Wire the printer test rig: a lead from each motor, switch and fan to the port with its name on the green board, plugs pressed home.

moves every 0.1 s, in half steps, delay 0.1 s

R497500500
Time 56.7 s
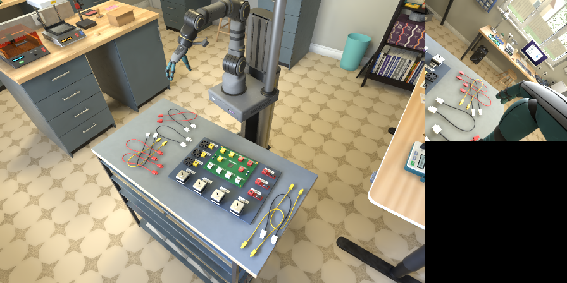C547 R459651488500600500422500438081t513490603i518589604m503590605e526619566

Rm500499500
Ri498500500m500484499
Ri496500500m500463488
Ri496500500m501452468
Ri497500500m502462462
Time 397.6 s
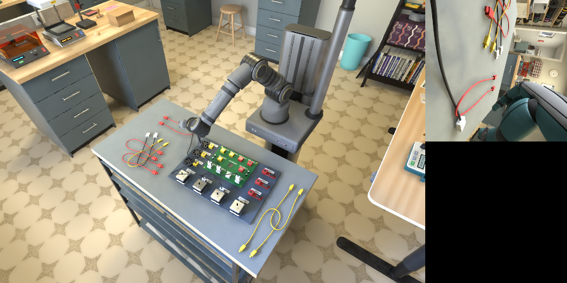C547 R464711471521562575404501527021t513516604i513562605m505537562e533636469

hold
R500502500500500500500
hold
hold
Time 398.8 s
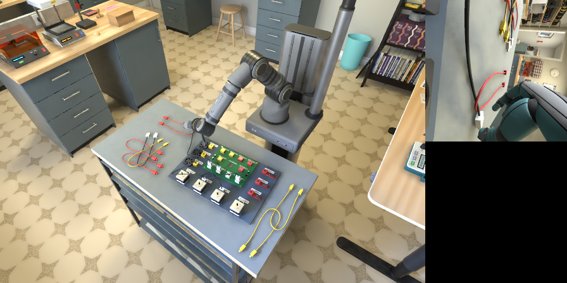C547 R467721480518566572403500525021t513516604i513562605m505537562e534635471

R501522507
R500514503
hold
R500504500
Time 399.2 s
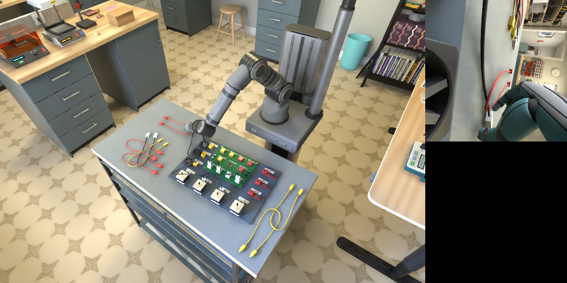C547 R467724480518566572403500525021t513516604i513562605m505537562e533636470

hold
hold
hold
Rt500505500i500495500
hold
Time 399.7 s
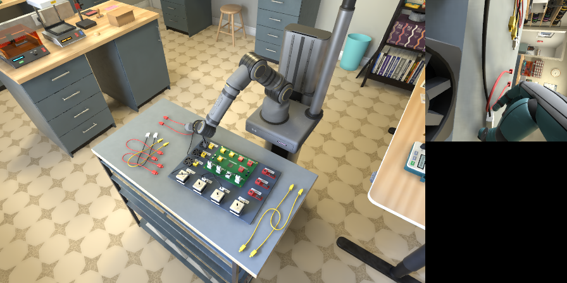C547 R467724480518567572403499525021t513516604i512563605m505537562e533636470

Rt500505500
Rt500504500i501494500
Rt500504500i501494500
Rt500504500i501493500
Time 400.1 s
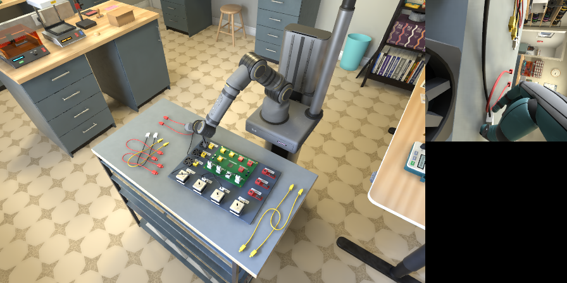C547 R467724480518567572403499525014t513522604i512560606m505537562e533636470

Rt500504500i501492499
Rt500499500i501491499
Rt500501500i501494499
Rt500506499i501490498m500500499
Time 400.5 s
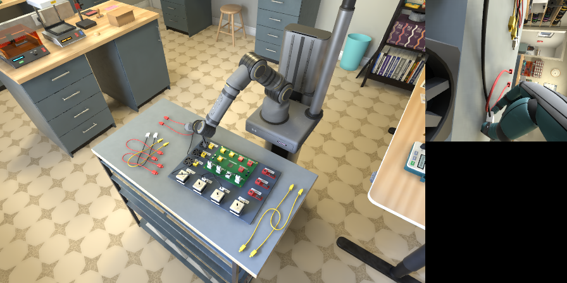C547 R467724480518567572403499525010t513524605i512556606m505537562e533636470

Rt501512497i502486496m500500497
Rt501514496i503484495
Rt501513496i503484495m500500497
Rm500500497
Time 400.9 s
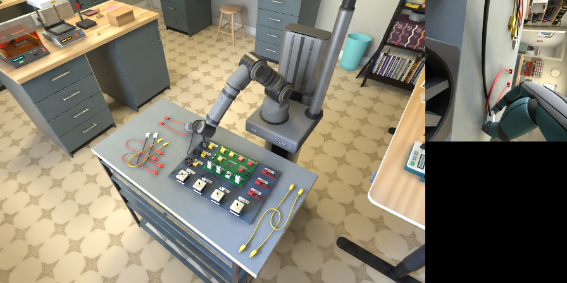C547 R467724481518566573403499525005t513527604i513554605m506537559e533636470

R500498500
R502494499m500500497
R507484497
R518474490
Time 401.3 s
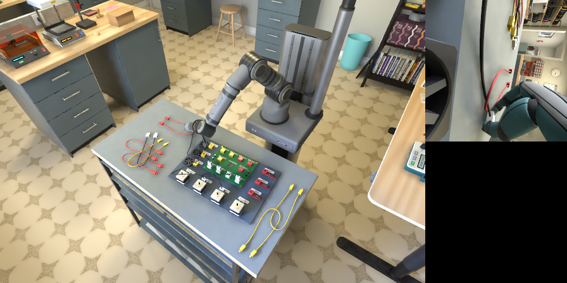C547 R468723480518567572403500525005t513527604i514553605m506537556e533635471

R532466482m500500498
R545462473
R549466471
R542472476m500501498
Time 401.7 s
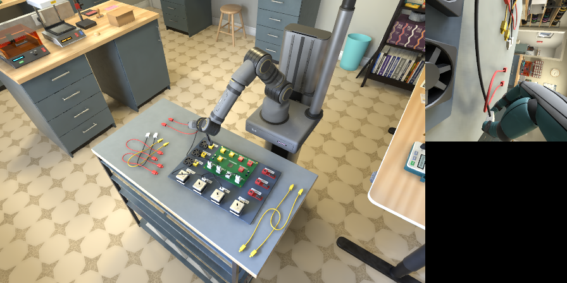C547 R475717476518567572403499524005t513527604i514553605m506537554e539631472

R529482484
hold
R505498496
hold
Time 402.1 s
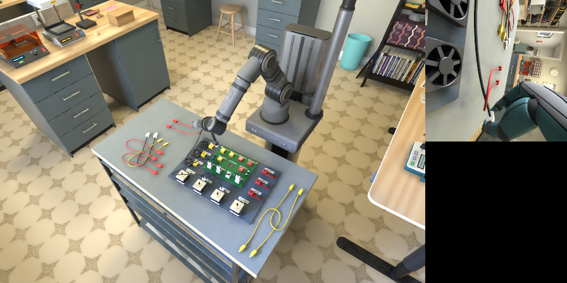C547 R478715475518567572403499524006t513527604i514553605m506538552e541630473

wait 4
R498500501
hold
hold
R500494497492498499500
R504486492484498500500
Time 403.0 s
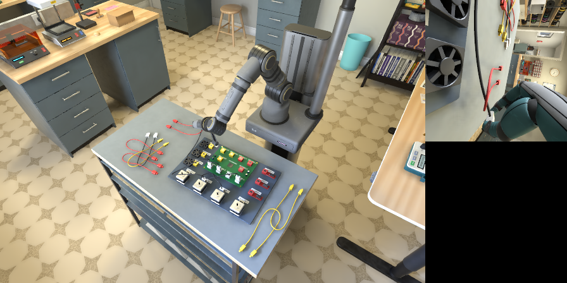C547 R478715474518567572403500525006t513527604i514553605m506538552e541630473

R506474482472498497500
R511466476463498496500
R512460470455498495500
R512458470453498497500
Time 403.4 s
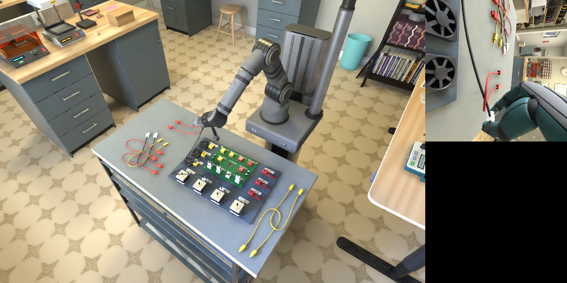C547 R480711471518578560403505523006t513527604i514553605m506538552e546626477

R512458470452500495500
R512460470452502495500
R513464469452502495500
R512468467453500497500
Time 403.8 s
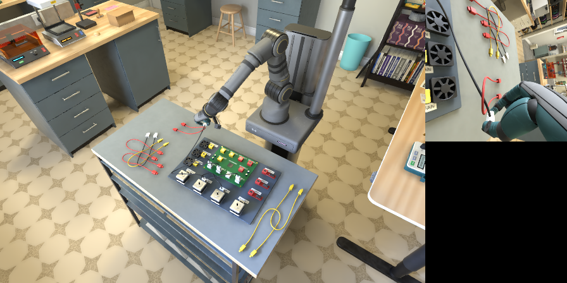C547 R482704464521593532403515519006t513527604i514553605m506538552e556620487

R513472466453500499500
R514478463453498502500
R517482463453498502500
R517484463453498502500
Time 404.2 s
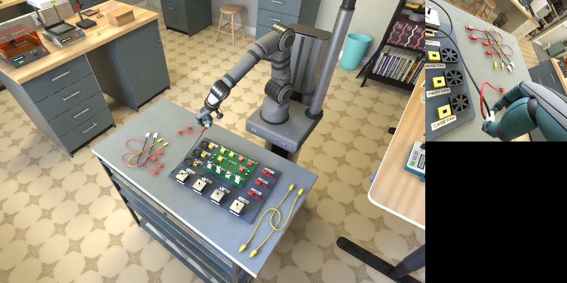C547 R485700457520598508403519514006t513527604i514553605m506538552e561619492

R515484462453500502500
R516484459453500502500
R517482458453500502500
R517482455453502505500
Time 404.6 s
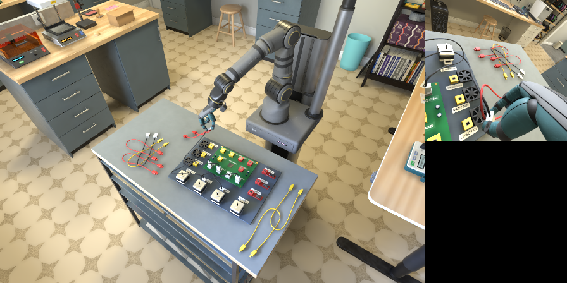C547 R488697449519596480403521508006t513527604i514553605m506538552e567618496

R521482452454502507500
R521484450452502508500
R524486444452502508500
R525488439452504508500
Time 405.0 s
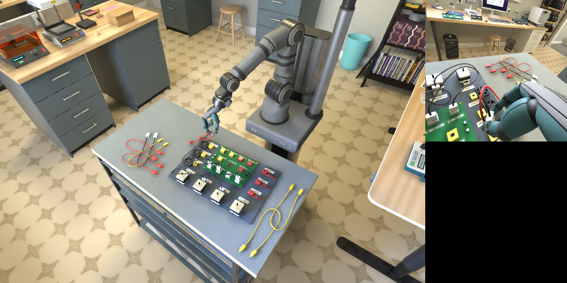C547 R492694440515587453402519503006t513527604i514553605m506538552e572619500

R527492432454506509500
R531494424454510509500
R535498413458512511500
R540502400463516512500
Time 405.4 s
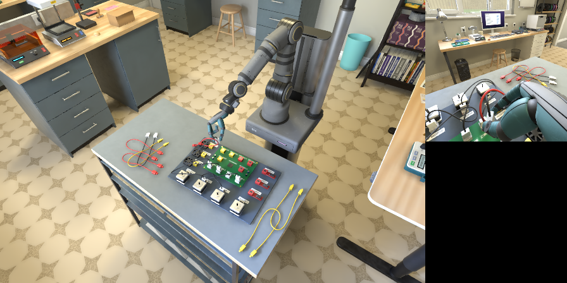C547 R497692427508571430401513502006t513527604i514553605m506538552e572619505

R546502388470522514500
R549502380479526515500
R548500378490532516500
R548502384500536513500
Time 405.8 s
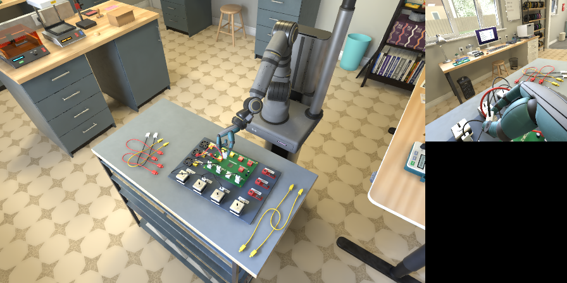C547 R504692407492558419401506514006t513527604i514553605m506538552e566619499

R545504394509540508500
R541510405514544504500e511528383
R537522416514544499500
R532534425515544496500
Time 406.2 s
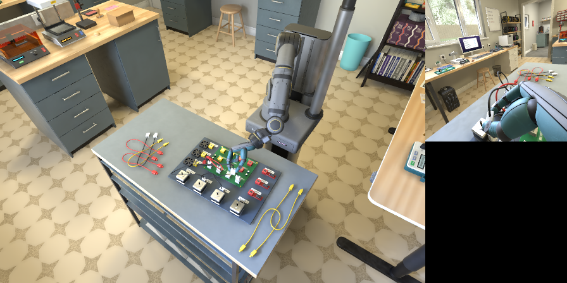C547 R511693388469561427408499538006t513527604i514553605m506538552e565621479

R527542432512544493500
R523550440511542491500
R518558452508534491500
R512562467505524493500
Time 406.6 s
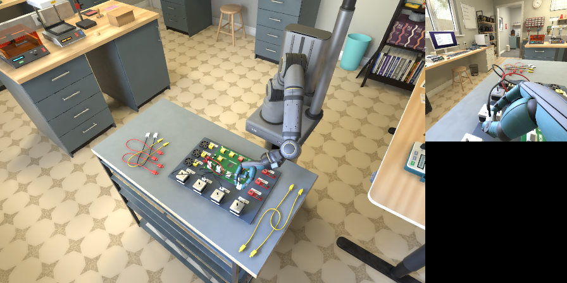C547 R516702376454569444422499563006t513527604i514553605m506538552e568634455

R505554483
R502542493
R499524498
hold
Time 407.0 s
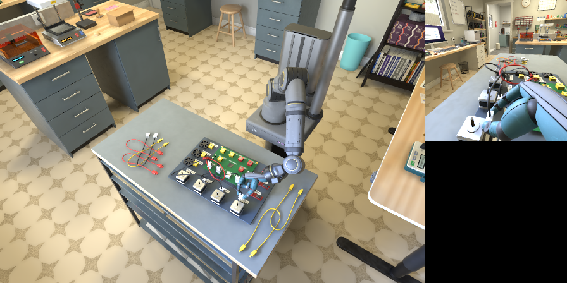C547 R517710374452570447426499567006t513527604i514553605m506538552e568639449

hold
hold
hold
hold
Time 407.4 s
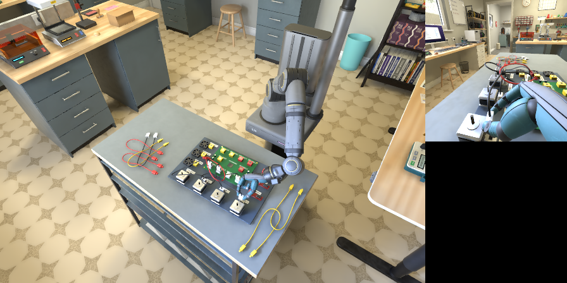C547 R517711373452570447426500567006t513527604i514553605m506538552e568640449

hold
hold
hold
hold
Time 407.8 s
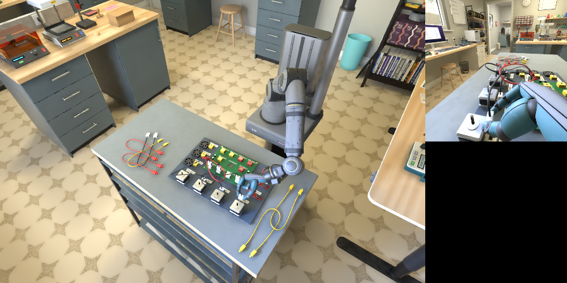C547 R517711373452570447426500567006t513527604i514553605m506538552e568640449

hold
hold
hold
R498504501502504499500
